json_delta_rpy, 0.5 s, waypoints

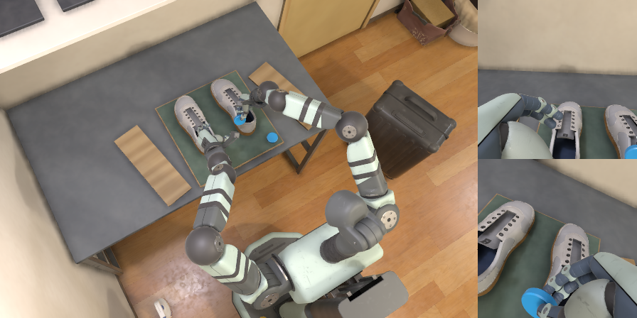R 602 -41 952, -27 40 -88, 89 -24 -39, 6, tips 12 29 104, 20 47 105, 5 47 105, -9 36 47. L 561 82 1020, 29 -64 -72, -86 -50 10, 62, tips 13 -2 105, 20 -76 105, 5 -76 105, -8 -34 55. Base. Camera 89 365 2260, 27 -23 -94, -50 -86 6

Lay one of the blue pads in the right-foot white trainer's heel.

{"right": {"position": {"x": 19.8, "y": -39.0, "z": -14.2}, "rotation": {"roll": -23.5, "pitch": 0.2, "yaw": 24.4}, "grip": 0.00, "thumb": {"thumb_x": 1.1, "thumb_y": 9.6, "thumb_z": -3.2}, "index": {"index_x": -1.1, "index_y": -5.6, "index_z": -2.0}, "middle": {"middle_x": -0.2, "middle_y": -5.4, "middle_z": -2.3}, "ring": {"ring_x": 0.0, "ring_y": -0.4, "ring_z": 0.7}}, "left": {"position": {"x": 19.8, "y": 24.9, "z": 14.3}, "rotation": {"roll": -15.5, "pitch": 23.9, "yaw": -2.4}, "thumb": {"thumb_x": 0.1, "thumb_y": 0.0, "thumb_z": 0.0}, "index": {"index_x": 0.0, "index_y": -0.2, "index_z": 0.0}, "middle": {"middle_x": -0.1, "middle_y": -0.5, "middle_z": 0.0}, "ring": {"ring_x": -0.4, "ring_y": 0.7, "ring_z": -0.6}}}
